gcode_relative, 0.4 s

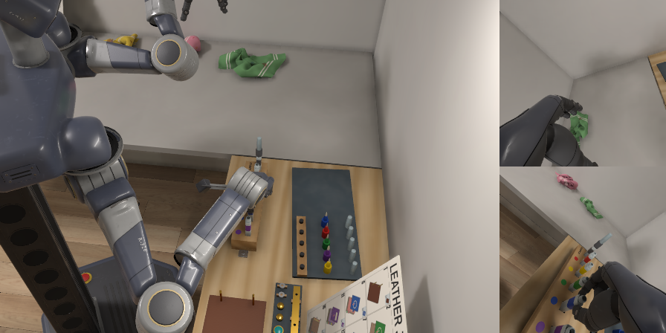R 416 -202 100, 7 1 -100, 52 86 4, 5, tips 15 33 124, 16 61 125, 7 45 62, -10 42 56, -22 41 51. L 478 262 381, 0 0 -100, -100 0 0, 96, tips 15 12 123, 21 -106 124, 4 -106 125, -13 -107 122, -28 -104 102. Base. Camera 97 -908 1041, 28 63 -72, 91 -40 0

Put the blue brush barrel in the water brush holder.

T1 G91 G1 X0.1 Y0.0 Z-7.2 A0.0 B0.0 C0.0 S0.0
T1 M100 (thumb) 0.5 1.2 -0.6
T1 M100 (ring) 0.4 1.1 -0.7
